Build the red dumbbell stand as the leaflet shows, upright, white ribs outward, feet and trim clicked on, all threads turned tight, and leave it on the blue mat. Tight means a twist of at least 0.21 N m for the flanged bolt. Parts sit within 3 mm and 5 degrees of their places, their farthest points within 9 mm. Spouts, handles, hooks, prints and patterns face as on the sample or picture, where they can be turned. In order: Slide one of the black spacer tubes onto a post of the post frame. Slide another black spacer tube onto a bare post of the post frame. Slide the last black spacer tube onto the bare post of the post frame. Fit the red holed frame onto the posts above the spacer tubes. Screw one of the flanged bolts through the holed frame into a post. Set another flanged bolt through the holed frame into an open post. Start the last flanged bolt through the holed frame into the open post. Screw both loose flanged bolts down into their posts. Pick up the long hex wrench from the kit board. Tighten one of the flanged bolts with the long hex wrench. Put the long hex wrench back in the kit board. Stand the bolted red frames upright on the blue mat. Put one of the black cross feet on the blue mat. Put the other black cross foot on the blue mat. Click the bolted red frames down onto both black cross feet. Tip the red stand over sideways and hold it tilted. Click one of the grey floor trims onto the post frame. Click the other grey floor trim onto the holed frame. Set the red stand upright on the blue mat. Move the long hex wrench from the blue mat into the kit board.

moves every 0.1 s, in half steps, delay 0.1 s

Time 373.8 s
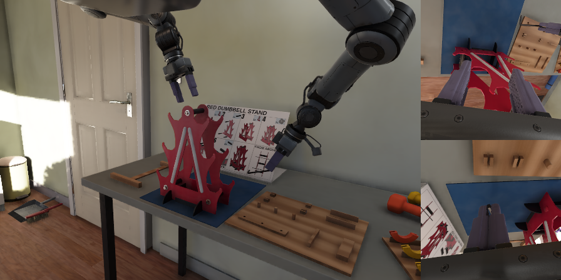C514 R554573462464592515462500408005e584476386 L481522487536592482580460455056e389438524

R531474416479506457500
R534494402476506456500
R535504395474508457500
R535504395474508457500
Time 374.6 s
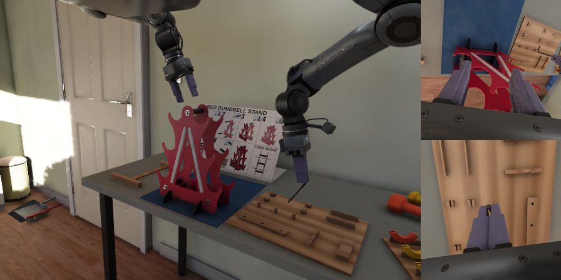C514 R569570419527594481449497414005e588469381 L481522487536592482580460455056e390438524

R521502431481506472500e503474578
R522500428480506470500e498466602
R528498422480506467500e485470614
R530496421480506467500e469482612
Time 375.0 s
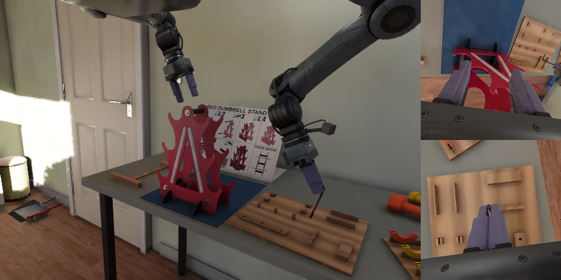C514 R574570403546583467445498417005e588463400 L481522487536592482580460455056e390438524

R529494424480508467500e456500601
R525496433482508471500e451516578
R518508452487504478500e459526548
R510518470492502486500e468530524
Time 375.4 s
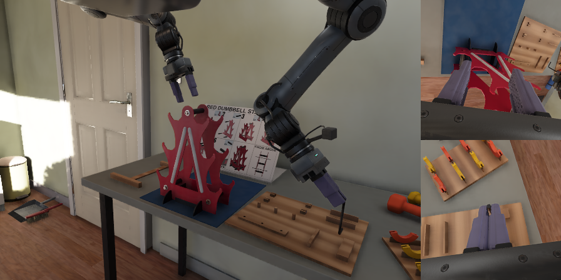C514 R579570388560567456441500419005e579465416 L481522487536592482580460455056e390438524

R503524486496502493500
R502522496
hold
R501504502
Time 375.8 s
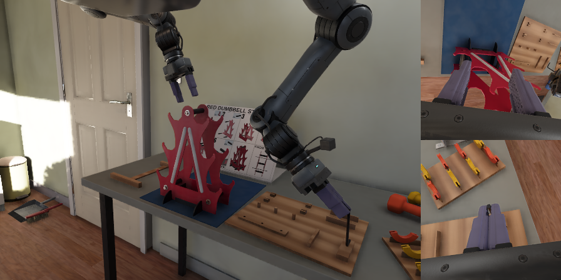C514 R580574386561564454440500420005e576469417 L481522487536592482580460455056e390438524

hold
R498500501
hold
hold
R498506501
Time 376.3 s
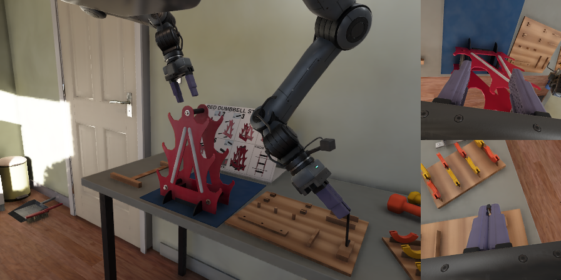C514 R579574386561564454440500420005e576469417 L481522487536592482580460455056e390438524

R497512502501500502500
R487514510504500507500
R478510518507500512500
R471512522511500514500
